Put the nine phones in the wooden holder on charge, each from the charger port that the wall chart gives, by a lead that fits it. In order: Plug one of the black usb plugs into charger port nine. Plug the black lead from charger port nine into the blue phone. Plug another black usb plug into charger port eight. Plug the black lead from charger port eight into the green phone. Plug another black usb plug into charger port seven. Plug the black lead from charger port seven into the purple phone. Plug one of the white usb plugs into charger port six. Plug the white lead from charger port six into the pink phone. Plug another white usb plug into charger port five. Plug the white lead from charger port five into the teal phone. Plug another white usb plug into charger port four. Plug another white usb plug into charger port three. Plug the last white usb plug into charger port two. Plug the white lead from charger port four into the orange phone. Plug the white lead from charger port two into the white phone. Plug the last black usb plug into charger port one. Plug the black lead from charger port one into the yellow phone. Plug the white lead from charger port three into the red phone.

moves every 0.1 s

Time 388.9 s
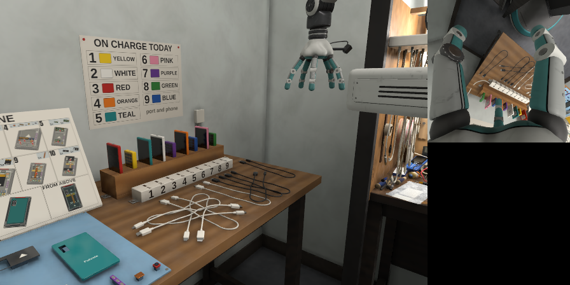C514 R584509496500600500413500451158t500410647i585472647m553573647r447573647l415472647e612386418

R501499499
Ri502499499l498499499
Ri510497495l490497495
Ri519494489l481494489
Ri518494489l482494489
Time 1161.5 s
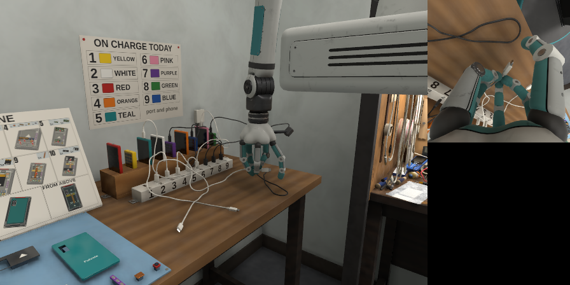C514 R530571455500600500430500429003t500497637i567478649m506510639r493511648l489496648e541409433

Rt500509500i493502503m497494500
Rt500506501i491503502m497494500
Rt500494507i490503502m498493500
Rt500489506i489503501m499494500
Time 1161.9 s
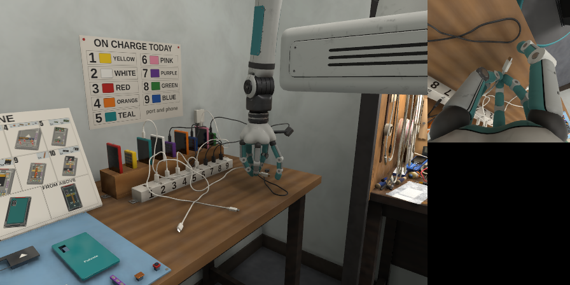C514 R530571455500600500430500429004t500499642i559481652m506513644r493513649l488497648e541409433

Ri490503501m500495501r500497498
Rt500493502i489503501m500499502
Rt500498499i490503501m501501502
Ri490503500
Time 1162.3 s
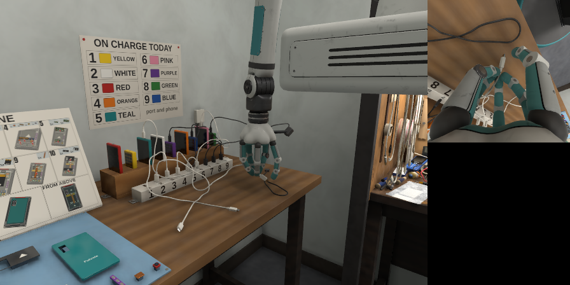C514 R530571455500600500430500429006t500491645i549484653m507509646r492511647l487496649e541409433

Rt500498501i489504500
Rt500496503i489504499
Ri489504499
Ri489504499
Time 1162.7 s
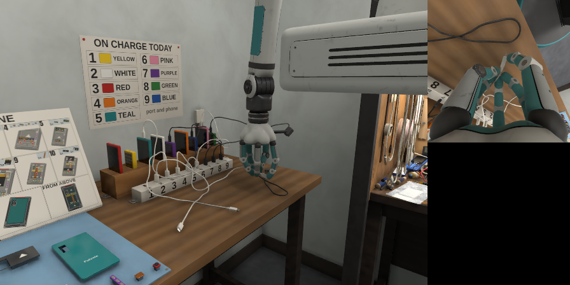C514 R530571455500600500430500429008t500489646i535489653m507509646r493510647l488496648e541409433

Ri490503499
Ri490503498
Ri489504497
Ri489504497
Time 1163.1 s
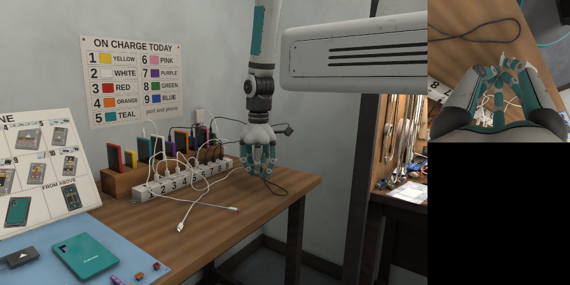C514 R530571455500600500430500429009t500488647i524492651m508510646r493511647l488496648e541409433

Ri489503497
Ri489502497
Ri489502496
Rt500500499i488501495
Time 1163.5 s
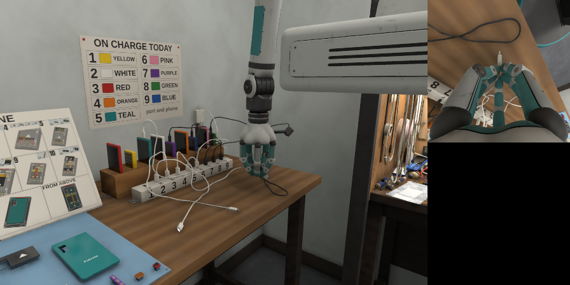C514 R530571455500600500430500429009t500487647i516496649m508510646r493511647l488496648e541409433

Ri486501494
Rt500501498i485501493
Rt500502499i485500492
hold
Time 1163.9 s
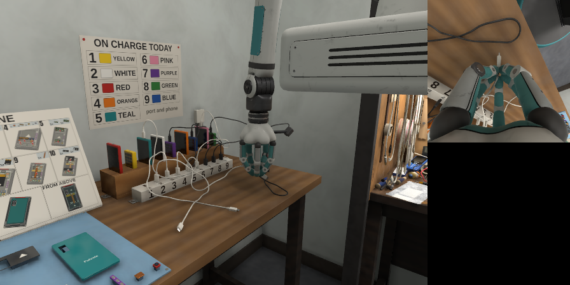C514 R530571455500600500430500429009t500487646i512497648m507510647r493511647l489496648e541409433

hold
hold
Rt500499500i501499500m493490493r507490494l510503494
Rt500510497i491503494m492489492r508489492l513504492
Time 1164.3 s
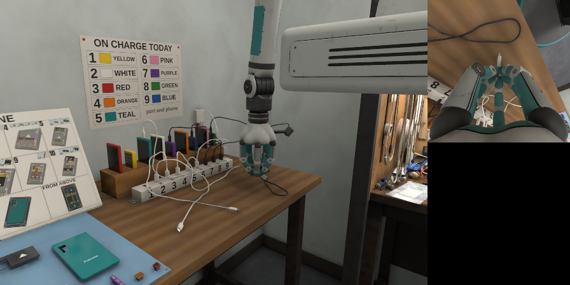C514 R530571455500600500430500429009t500487646i511497647m507510646r493510647l489497648e541409433

Rt500520489i486504492m492489492r508489492l513504492
Rm492490491r508489491l512505492
hold
Rm492489491
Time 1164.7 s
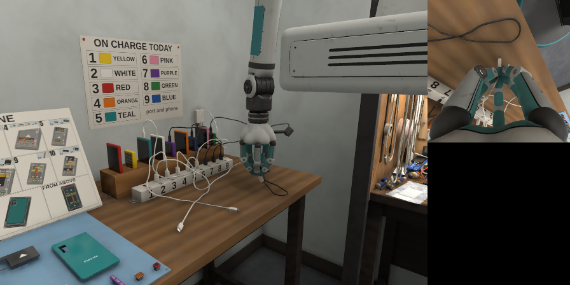C514 R530571455500600500430500429002t500491646i511498647m505507644r495507645l492497646e541409433

Rl512504492
hold
hold
hold
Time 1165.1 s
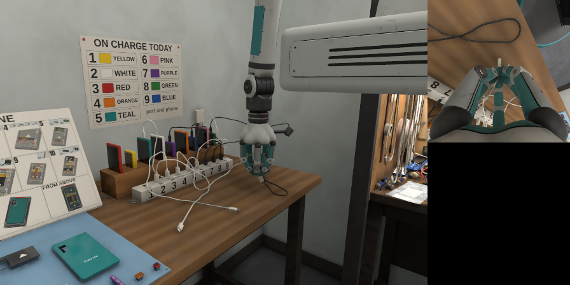C514 R530571455500600500430500429002t500491646i510498647m505507644r495508645l491498646e541409433

hold
hold
Ri506497501
Rl513504491
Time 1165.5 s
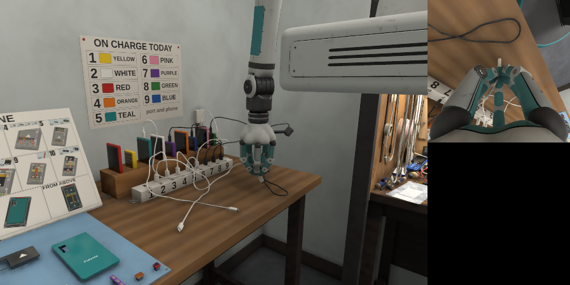C514 R530571455500600500430500429002t500492646i511498647m505507644r495508645l491498646e541409433

hold
Ri506498500
Ri506498500m491490491
Ri506498500
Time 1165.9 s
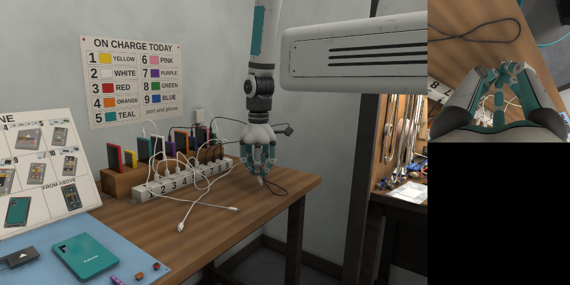C514 R530571455500600500430500429000t500493645i518494647m506506643r495508645l491498646e541409433

Ri506498500
Ri506498499
Ri506498499
Ri506498499
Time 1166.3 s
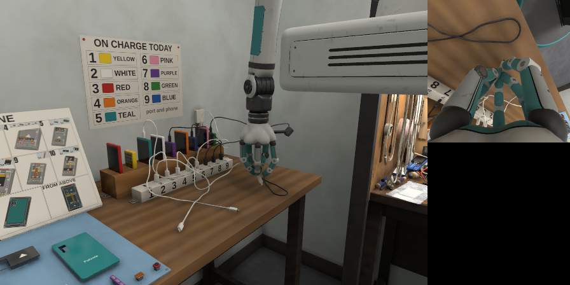C514 R530571455500600500430500429000t500493645i524492647m506505643r495508645l491498646e541409433

Ri507498499
Ri508498500
Ri509497500
Ri510497501
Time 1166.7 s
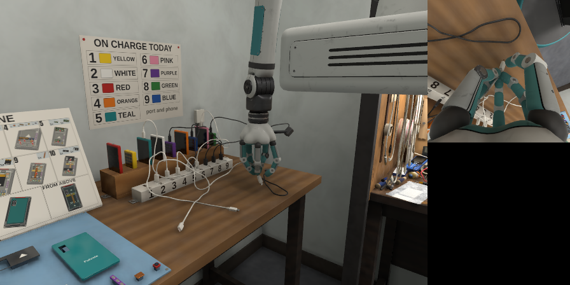C514 R530571455500600500430500429000t500493645i533489646m506505643r495508645l491498646e541409433

Ri510497501
Ri510497500
Ri510497500
R500497499
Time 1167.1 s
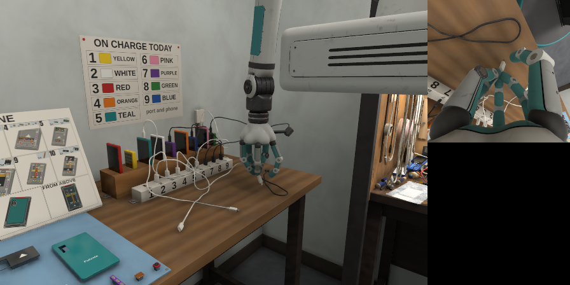C514 R530571455500600500430500429000t500493645i544486647m506505643r495508645l491498646e541409433

R493483500
R484466500500501499500
R478458500501507499500
R477459500502514499500
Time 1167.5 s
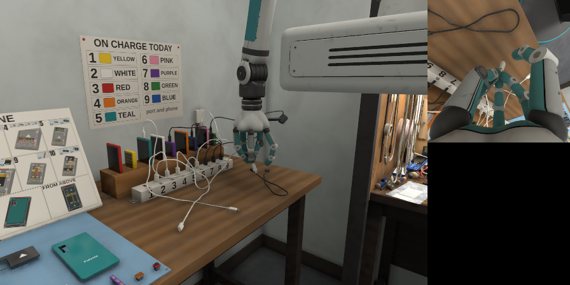C514 R524559455501600501427501432000t500494644i548485647m506505643r495508645l490498646e541400425

R477461503503518499500
R476463505504519500500
R475465507505520500500
R474467508506520500500
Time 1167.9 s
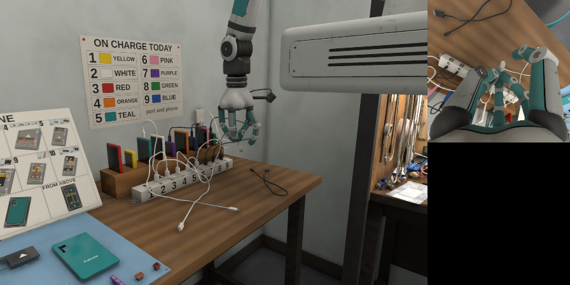C514 R514543457502600506411505455000t500494644i548485647m506505643r495508645l490498646e540391414

R473467509507520501500
R473468509507521501500
R473468511507521502500
R472470513508522502500
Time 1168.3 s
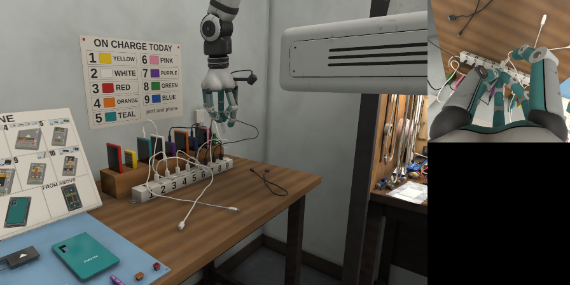C514 R503531461504599514402507481000t500494644i548485647m506505643r495508645l490498646e540387406

R473475519508523503500
R473480525508524503500
R475487530509526503500
R477493533510527503500
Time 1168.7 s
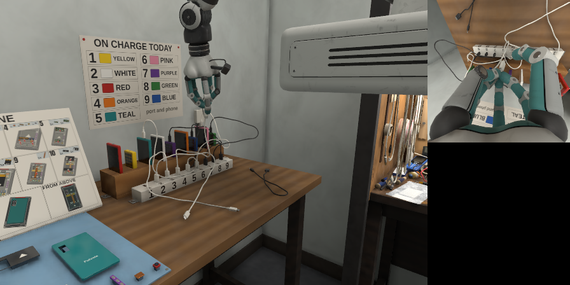C514 R490521472509596525402503521000t500494644i548485647m506505643r495508645l490498646e535388405

R479496535510526504500r507489491
R479498536510525505500
R477500539509520505500
R475502542507514504500
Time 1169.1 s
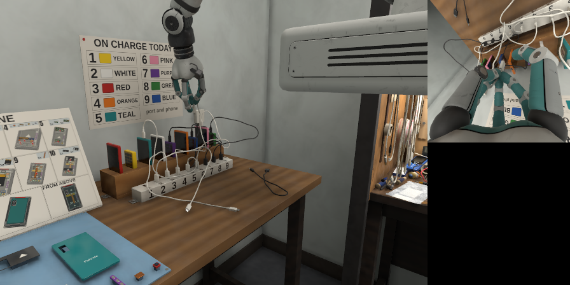C514 R480520488514593534416493554000t500494644i548485647m506505643r495508644l490498646e528397412

R473511544505507503500
R473522541
R481530529500499500500
R491532515499499499500
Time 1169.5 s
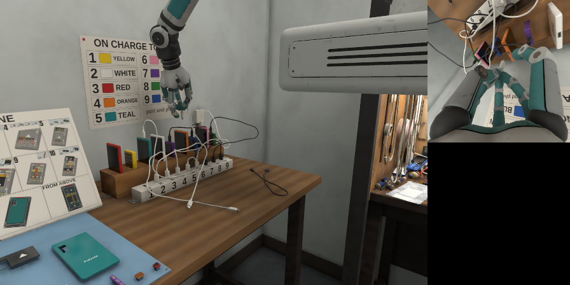C514 R469529505515592536420490559000t500494644i548485647m506505643r495508644l490498646e520414422

R498521505499499499500
hold
hold
R502500499
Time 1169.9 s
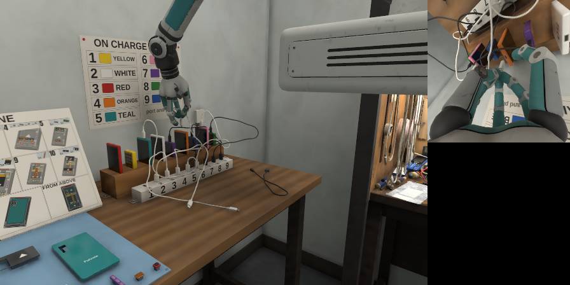C514 R468534506516592536419491558000t500494644i548485647m506505643r495508644l490498646e518419424

hold
hold
hold
R501500500499495500500
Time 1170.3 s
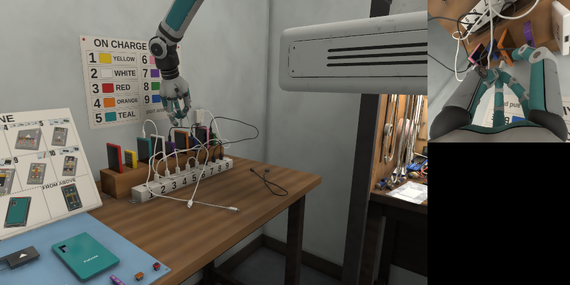C514 R468535506515592536419491558000t500494644i548485647m506505643r495508644l490498646e518419424

R501502500499490500500
R501504500498488500500
R500504500498489500500
R500502500499493501500
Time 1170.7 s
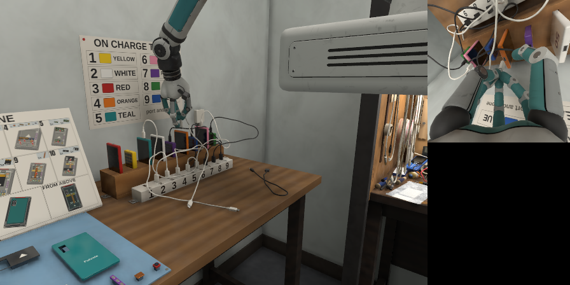C514 R468536507510593535411493545000t500494644i548485647m506505643r495508644l490498646e519418424

R501500499
hold
hold
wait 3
R501499501
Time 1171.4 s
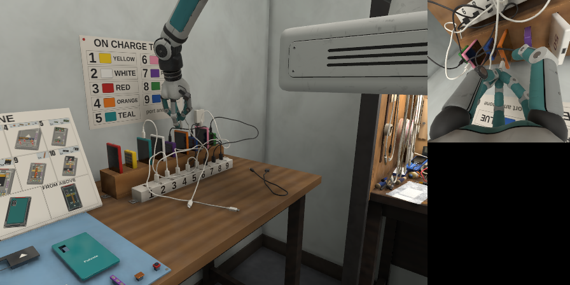C514 R468537506509593535410492543000t500494644i548485647m506505643r495508644l490498646e519418424

R501500501
R501501501
R501501500
R501501500
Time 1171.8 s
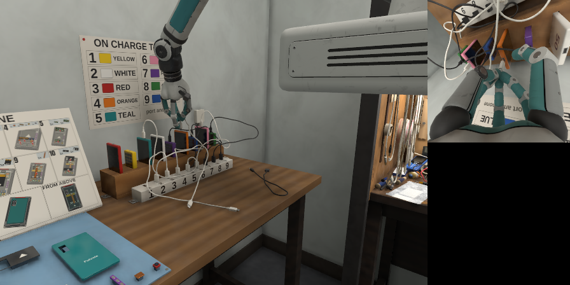C514 R468537507509593535410492543000t500494644i548485647m506505643r495508644l490498646e519419425

R501502499
R501502500
R502503499
R502504499
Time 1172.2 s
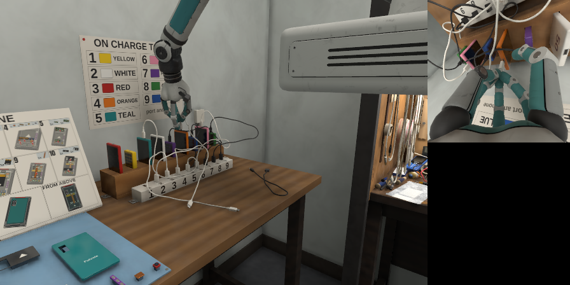C514 R468538507508593535410492543000t500494644i548485647m506505643r495508644l490498646e519419425

R502505499m491491491
R501506499
R501507499
R502508498
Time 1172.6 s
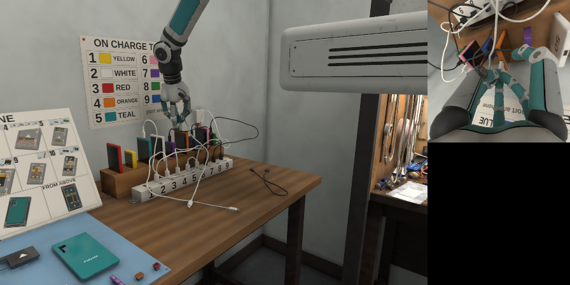C514 R467539507508593536410491543000t500495644i548484647m506505642r495508644l490499646e519420425

R503509497
R504510498
R504511499m490491491
R503508501
